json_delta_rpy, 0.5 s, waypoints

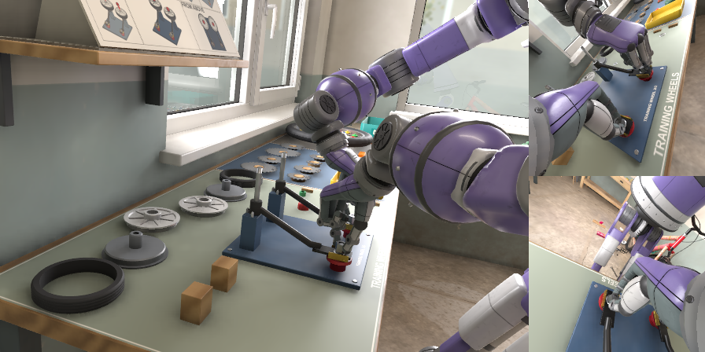R 296 -74 57, 0 0 -100, -98 19 0, 3, tips 15 34 124, 16 59 125, 7 44 70, -10 40 61. L 295 74 57, 0 1 -100, -75 66 0, 3, tips 15 -34 124, 16 -60 125, 7 -44 72, -10 -40 63. Base. Camera 231 756 349, 29 -92 -27, -94 -33 10

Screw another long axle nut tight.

{"right": {"position": {"x": 0.9, "y": -0.9, "z": -0.1}, "rotation": {"roll": -0.1, "pitch": -0.2, "yaw": -58.8}, "grip": 0.00, "thumb": {"thumb_x": 3.8, "thumb_y": 29.7, "thumb_z": -13.0}, "index": {"index_x": 5.9, "index_y": -28.8, "index_z": -13.9}, "middle": {"middle_x": 0.0, "middle_y": 0.0, "middle_z": -4.4}, "ring": {"ring_x": 0.0, "ring_y": 0.5, "ring_z": -3.2}}, "left": {"position": {"x": 0.5, "y": 0.3, "z": -0.1}, "rotation": {"roll": -0.3, "pitch": 0.3, "yaw": -58.3}, "grip": 0.00, "thumb": {"thumb_x": 3.0, "thumb_y": -28.4, "thumb_z": -12.9}, "index": {"index_x": 5.7, "index_y": 28.1, "index_z": -13.6}, "middle": {"middle_x": 0.1, "middle_y": -0.2, "middle_z": -4.8}, "ring": {"ring_x": 0.0, "ring_y": -0.5, "ring_z": -4.7}}}
